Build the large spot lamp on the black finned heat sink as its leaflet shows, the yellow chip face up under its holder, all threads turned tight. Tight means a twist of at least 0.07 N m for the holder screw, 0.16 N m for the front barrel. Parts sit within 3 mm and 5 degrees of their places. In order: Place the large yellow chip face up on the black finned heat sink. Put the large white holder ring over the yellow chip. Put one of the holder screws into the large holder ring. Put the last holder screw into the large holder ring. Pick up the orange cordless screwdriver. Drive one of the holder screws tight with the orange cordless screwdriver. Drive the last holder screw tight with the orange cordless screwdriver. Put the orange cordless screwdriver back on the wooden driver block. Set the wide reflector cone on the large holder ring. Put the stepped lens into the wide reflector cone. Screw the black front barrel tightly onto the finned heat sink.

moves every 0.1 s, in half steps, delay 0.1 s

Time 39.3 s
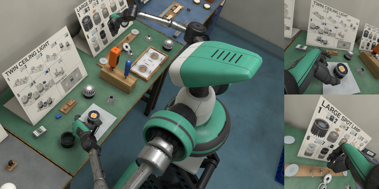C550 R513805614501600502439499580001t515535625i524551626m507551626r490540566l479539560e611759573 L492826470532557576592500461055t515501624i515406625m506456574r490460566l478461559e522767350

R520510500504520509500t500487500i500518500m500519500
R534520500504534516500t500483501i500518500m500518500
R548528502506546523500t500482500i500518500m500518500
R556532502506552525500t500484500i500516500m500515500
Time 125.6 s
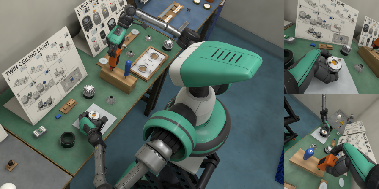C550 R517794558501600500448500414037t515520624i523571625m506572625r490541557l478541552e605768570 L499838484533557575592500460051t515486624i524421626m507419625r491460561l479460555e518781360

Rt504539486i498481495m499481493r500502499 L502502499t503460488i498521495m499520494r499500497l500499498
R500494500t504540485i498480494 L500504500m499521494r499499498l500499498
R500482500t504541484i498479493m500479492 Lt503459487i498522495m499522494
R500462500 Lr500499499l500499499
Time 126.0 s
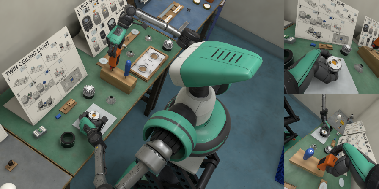C550 R517794558501600500448500414036t515521624i524571625m506571625r490543556l478542551e605768570 L499839484533557575592500460050t516485624i524422625m506419625r490459558l479459553e518781360

R500442500
R499428496e488468504 Lm500520495r500499499l500499499
R499424491
R496432478500504500500
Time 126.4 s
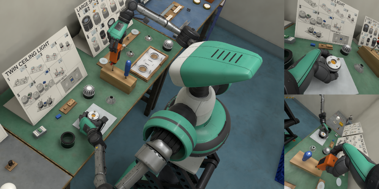C550 R517784558500600500448500414036t514521624i525571625m508571625r490543556l478542551e603764571 L499839484533557575592500460047t516483624i525423625m506421624r490458557l478458552e518781360

R490446455500510500500 Lr500499499
R483464428500516500500
R477480406500522500500t506541484i497480494
R476490392500524500500
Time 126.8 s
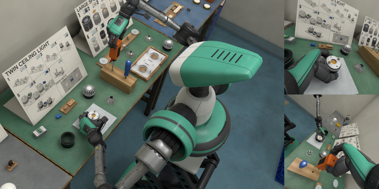C550 R515773550500600500443500418036t514521624i525571625m508571625r490543556l478542551e600760570 L499839484532557575592500460047t516483624i525423625m506421624r490457556l478458551e518781360

R475492387498524501500
R474492386498524501500e467494489
R472494387500526500500
R472492387500526500500
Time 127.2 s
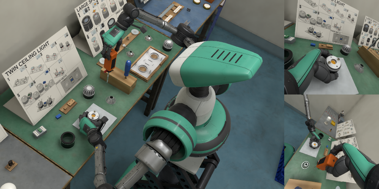C550 R509771527500600500430500429036t515520624i525571625m508571625r490543556l478542551e595760568 L499839484532557575592500460047t516483624i525423625m506421624r490457556l478458551e518781360

R472492387498526501500
R475494390498524501500
R477498396500522500500
R480504414500520500500
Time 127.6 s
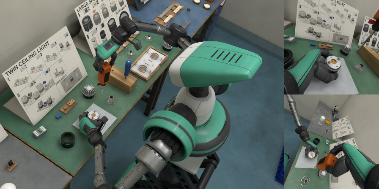C550 R503770504501600500418500443036t515520624i525571625m508571625r490543556l478542551e583758563 L499839484533557575592500460047t516483624i525423625m506421624r490457556l478458551e518781360

R486516436498514501500
R492524461500508503500
R497524485
R499516498500502500500
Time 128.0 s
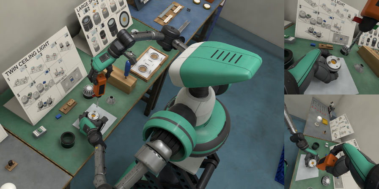C550 R500774490500600500413500451036t515520624i525571625m508571625r490543556l478542551e576758558 L499839484533557575592500460047t516483624i525423625m506421624r490457556l478458551e518781360

hold
hold
Rt506541484i497479494
hold
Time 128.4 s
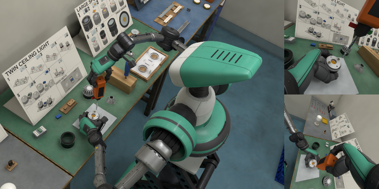C550 R499776490500600500412500452036t515520624i525571625m508571625r490543556l478542551e576759558 L499839484533557575592500460047t516483624i525423625m506421624r490457556l478458551e518781360

hold
hold
hold
R498500497
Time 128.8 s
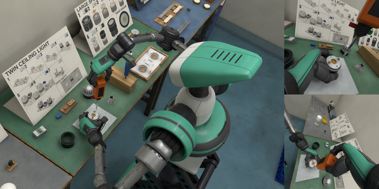C550 R499776490500600500412500452036t517520624i525571625m508571625r490543556l478542551e576759558 L499839484532557575592500460047t516483624i525423625m506421624r490457556l478458551e518781360

R494500495
R490502493
R491500494 Li496521495m500520495
R496500495
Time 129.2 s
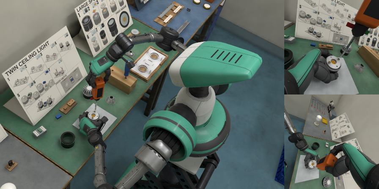C550 R498777489500600500412500452036t517520625i525571625m508571625r490543556l478542551e575759557 L499839484533557575592500460047t516483624i525423625m506421624r490457556l478458551e518781360

hold
R499498498
hold
R500498500
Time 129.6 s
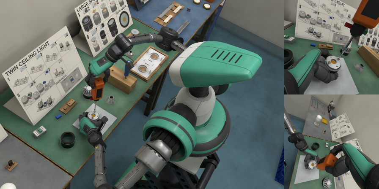C550 R498777488500600500412500452036t517520625i525571625m508571625r490543556l478542551e574759556 L499839484532558575592500460047t516483624i523423625m506421624r490457556l478458551e518781360

hold
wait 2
R500502500
R498506501
R498510501t503541484e505498504
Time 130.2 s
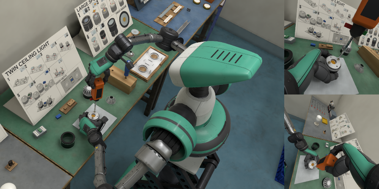C550 R498777489500600500412500452036t517520625i525571625m508571625r490543556l478542551e574760556 L499839484532558575592500460047t516483624i523423625m506421624r490457556l478458551e518781360

R500510500
R502510499
R502512499
R500512500
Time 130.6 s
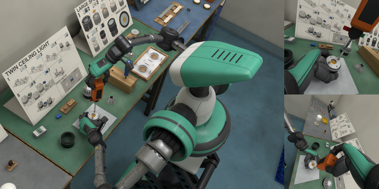C550 R498779489500600500412500452036t517520624i525571625m508571625r490543556l478542551e575760557 L499839484532558575592500460047t516483624i523422625m506421624r490457556l478458551e518781360

R498512501
hold
hold
Lt501461487m500520496
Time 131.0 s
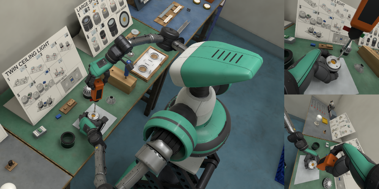C550 R498779489500600500412500452036t516520624i525571625m508571625r490543556l478542551e575760557 L499839484532558575592500460047t516483624i523422625m506421624r490457556l478458551e518781360

hold
hold
hold
R500512500
